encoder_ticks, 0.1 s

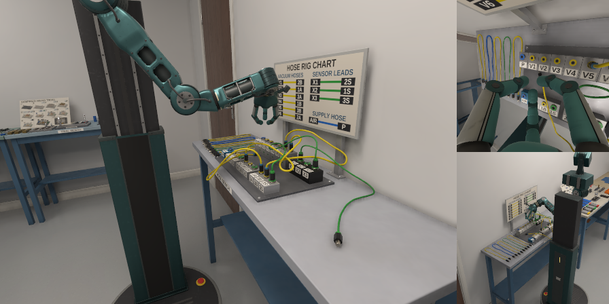R joints -77 28 79 68 -82 113, 16 519 1059, -48 21 -85, 74 -42 -52, 18, tips 0 -17 153, 15 8 152, -15 9 152. Torso joints 828. Base. Camera 870 56 1230, -90 31 -30, 34 94 -6
1169,2363,2948,2823,1114,3337,18,0,-17,153,15,8,152,-15,9,152,828,0,0,2048

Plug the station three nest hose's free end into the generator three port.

1160,2366,2942,2817,1063,3256,18,0,-17,153,14,9,152,-15,9,152,828,0,0,2048
